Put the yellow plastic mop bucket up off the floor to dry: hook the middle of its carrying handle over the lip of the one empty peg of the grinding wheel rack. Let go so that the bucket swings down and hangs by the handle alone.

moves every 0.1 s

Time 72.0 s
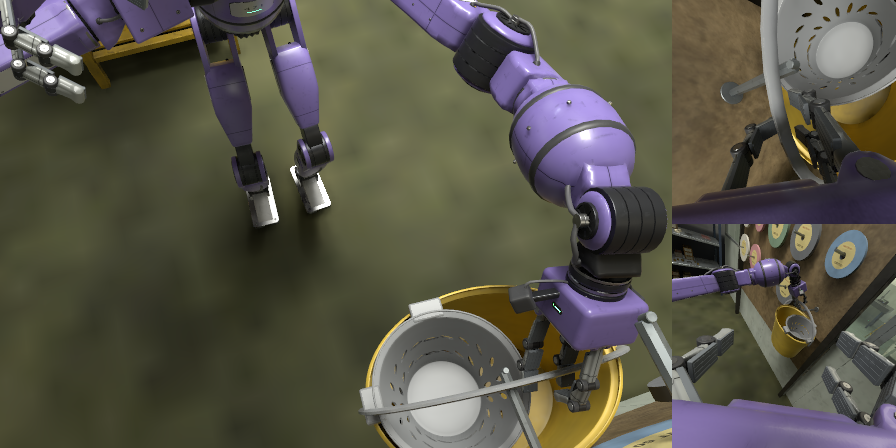C569 R436624355587532463465487407128e341677372 L569678261494578438480560577049e557659378

hold
hold
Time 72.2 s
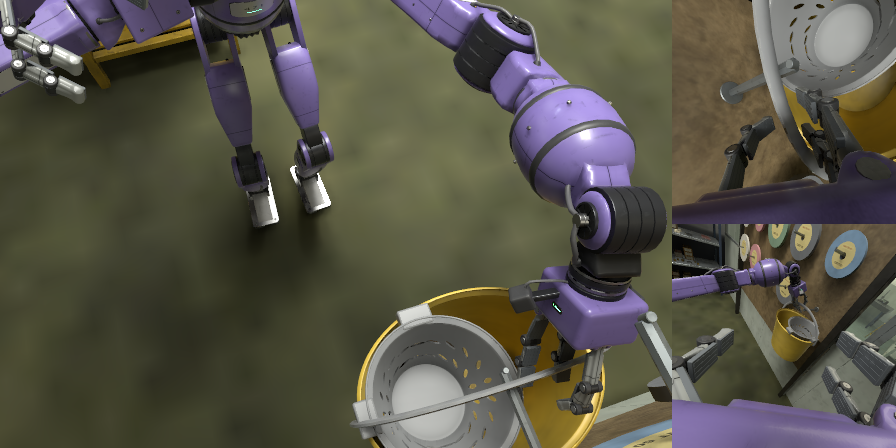C569 R436624355587532463465487407128e341677372 L569678262494578438479560577054e558659378

L500499501
L501495504501501498500
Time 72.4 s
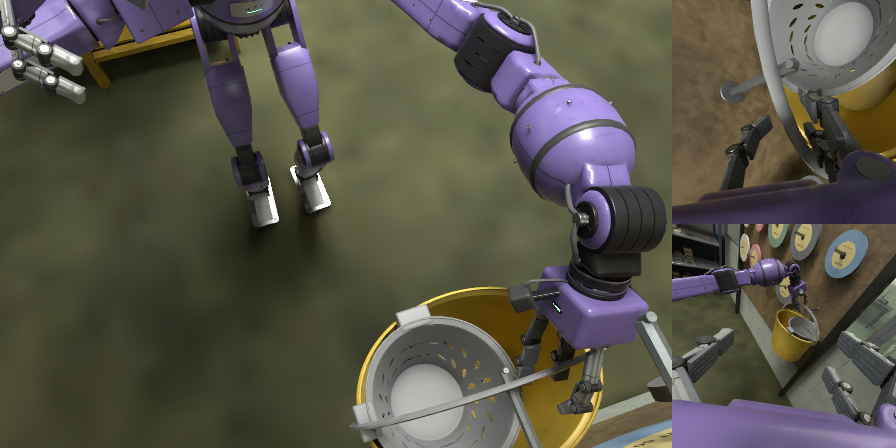C569 R436624355587532463465487407128e341677372 L569678262494578438480560577055e558659378

L502491508
L502484515
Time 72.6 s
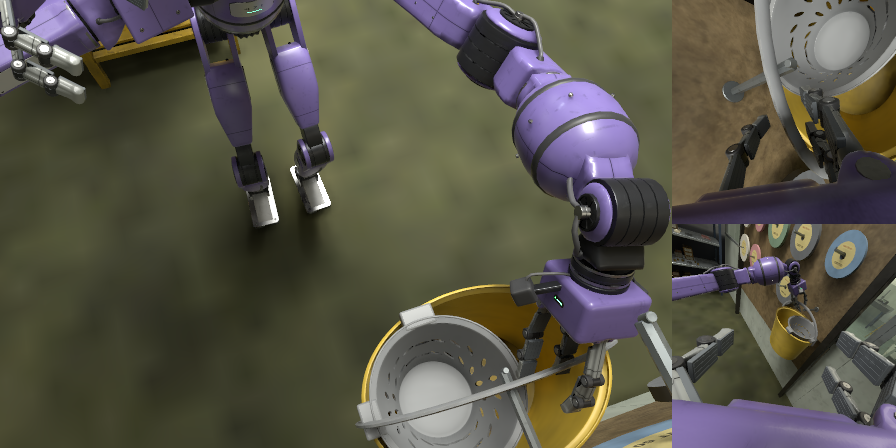C569 R436624355587532463465487407128e341677372 L569675264495579438481560578057e559659379

L501478521
L500472528
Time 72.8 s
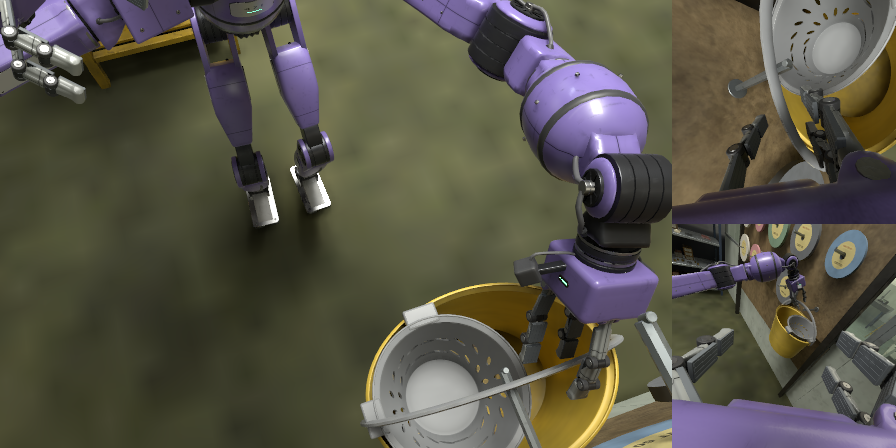C569 R436624355587532463465487407128e341677372 L569670269495578438481560578057e563658382

L499469534
L498469538
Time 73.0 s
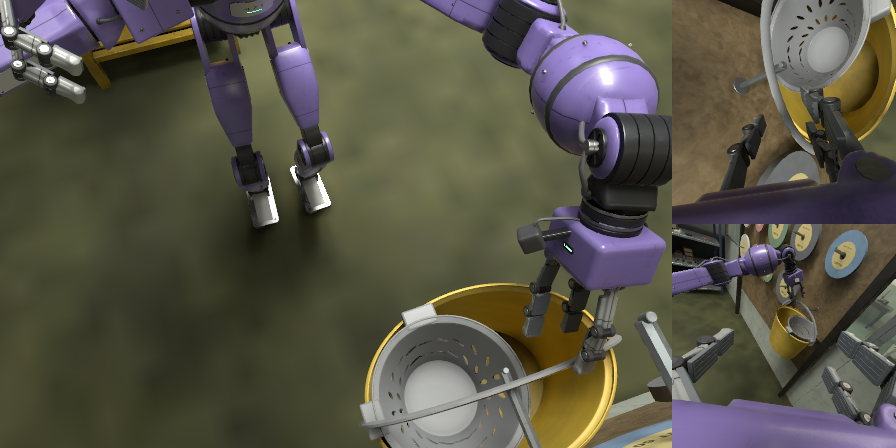C569 R436624355587532463465487407128e341677372 L569663277496578438481560577058e569657387

L496473538
L495479535
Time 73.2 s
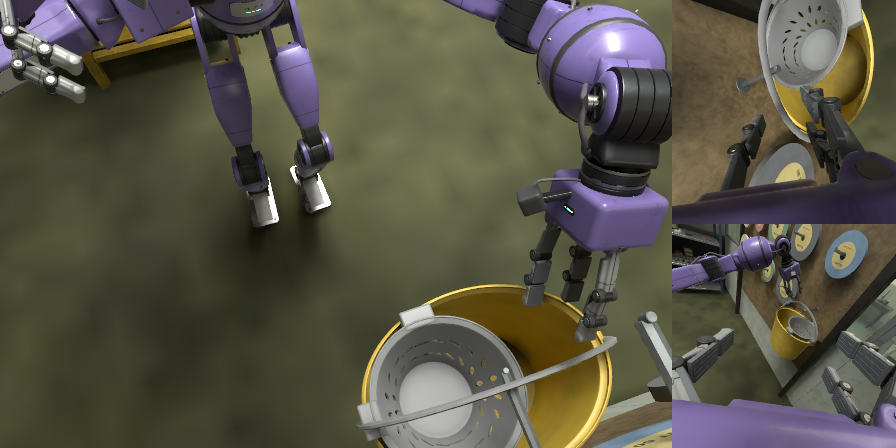C569 R436624355587532463465487407128e341677372 L568657285496578438481561577058e574656393

L495485531
L495490525
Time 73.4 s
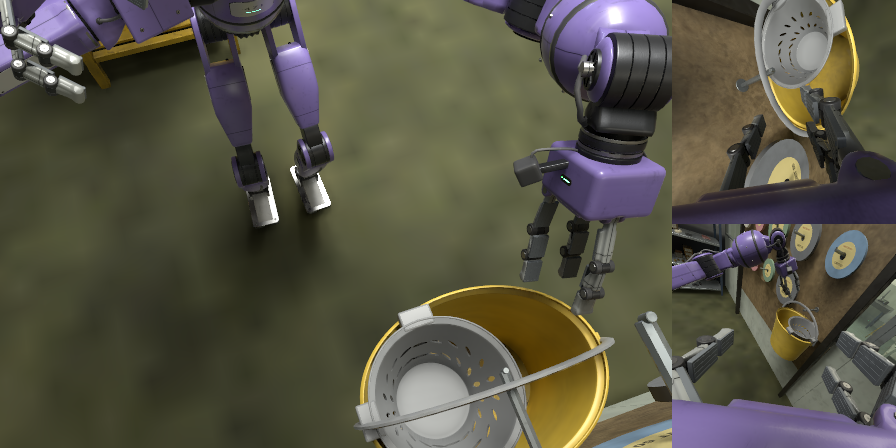C569 R436624355587532463465487407128e341677372 L567655292496578438481561577058e578656397

L496494518
L498497509
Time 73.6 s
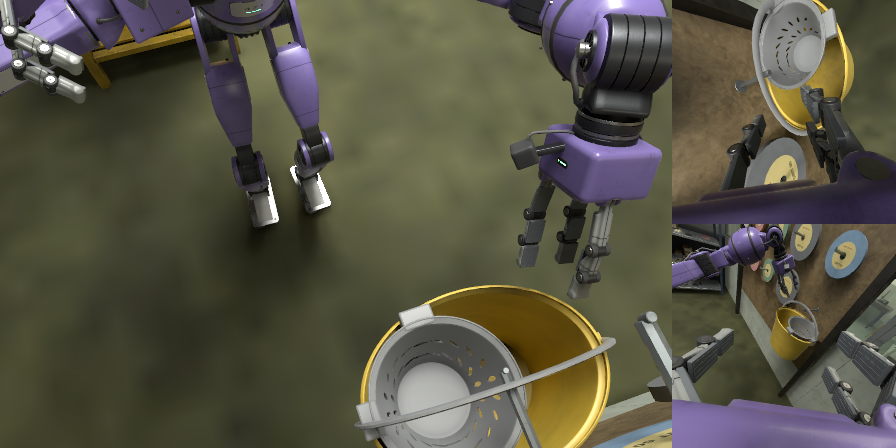C569 R436624355587532463465487407128e341677372 L566653295496578438481560577058e580655400

hold
L500501500
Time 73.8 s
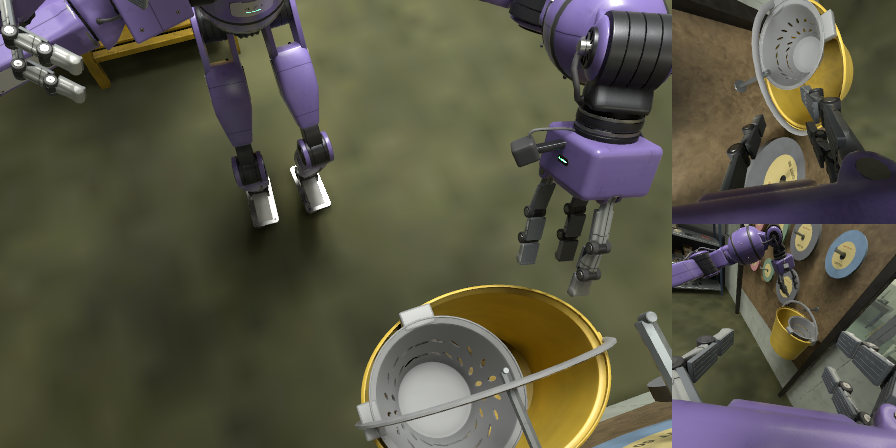C569 R436624355587532463465487407128e341677372 L566653295495578438481560578058e580655400

hold
hold
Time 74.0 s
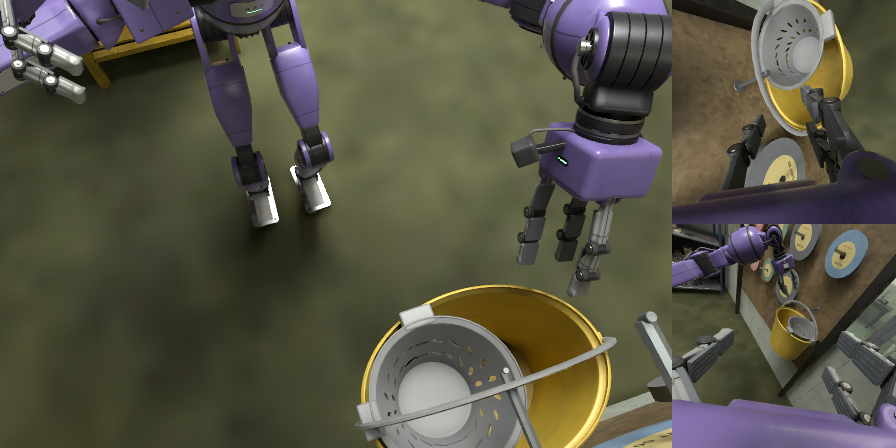C569 R436624355587532463465487407128e341677372 L566653296495579438481560578058e580655400

hold
hold
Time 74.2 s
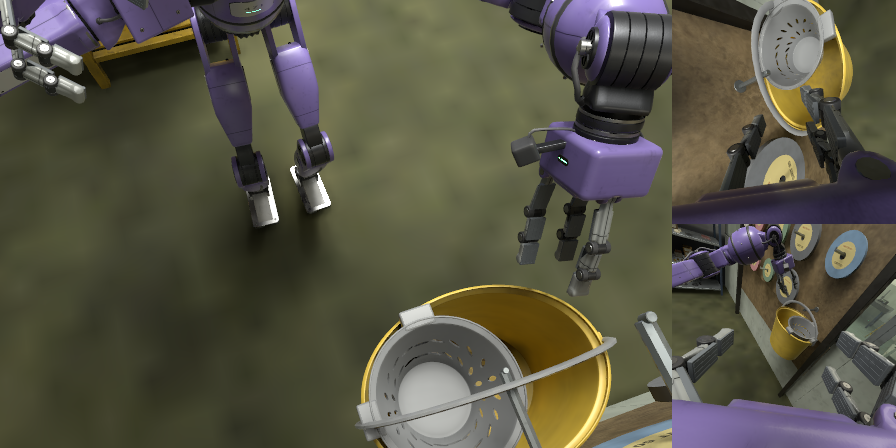C569 R436624355587532463465487407128e341677372 L566653296495579438481560578058e580655400

hold
hold
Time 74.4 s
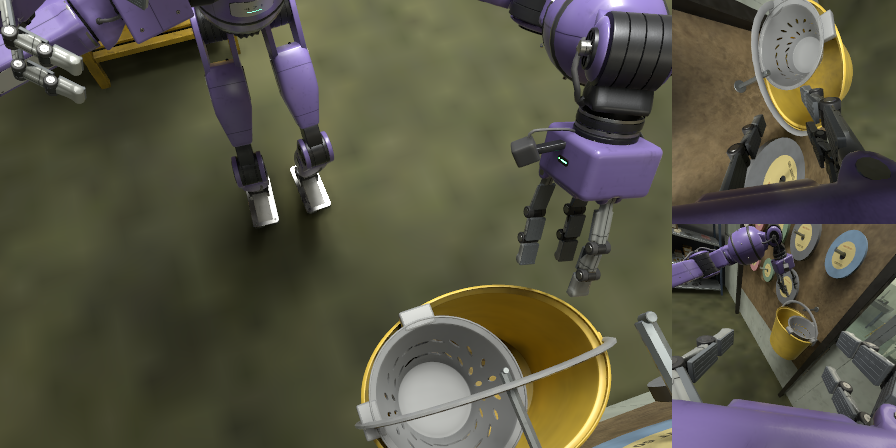C569 R436624355587532463465487407128e341677372 L566653295495579438481560578058e580655400

hold
hold
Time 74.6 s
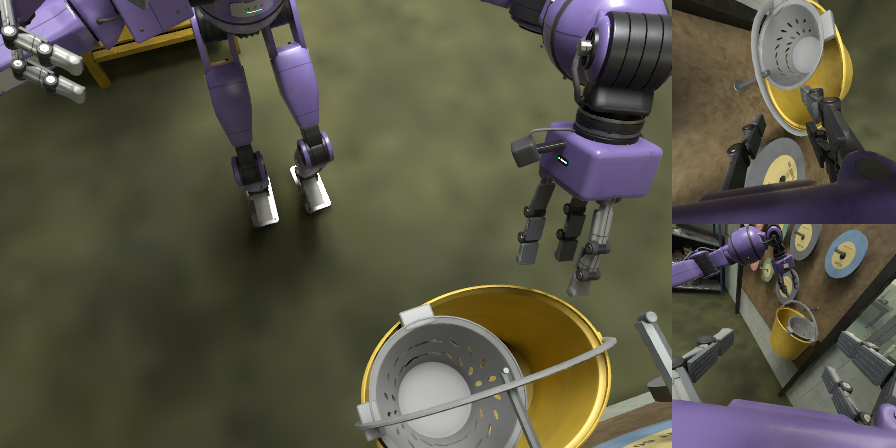C569 R436624355587532463465487407128e341677372 L566653296495579438481560578058e580655400

hold
hold
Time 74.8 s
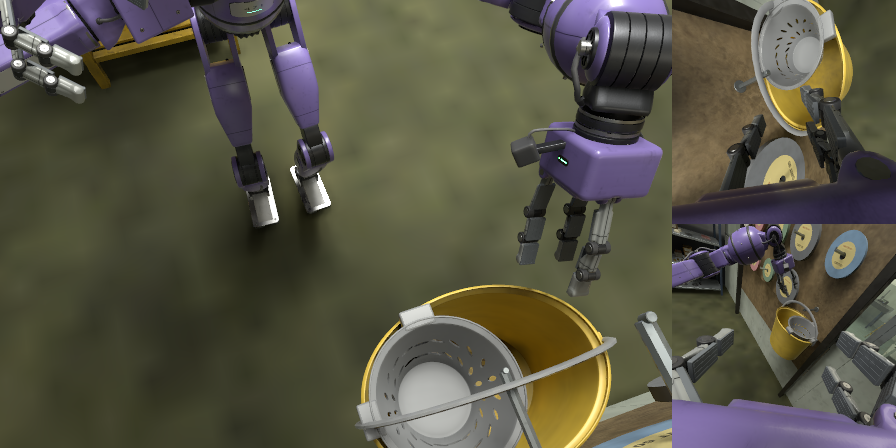C569 R436624355587532463465487407128e341677372 L566653296495579438481560578058e580655400

hold
hold
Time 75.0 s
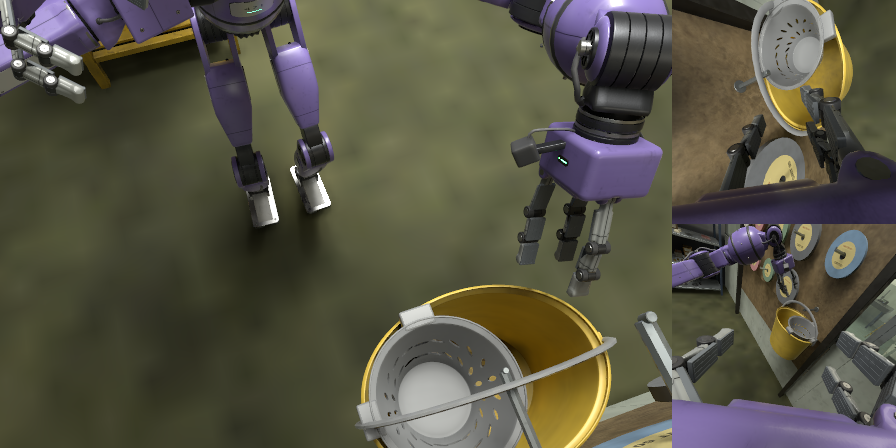C569 R436624355587532463465487407128e341677372 L566653296495579438481560578058e580655400

done
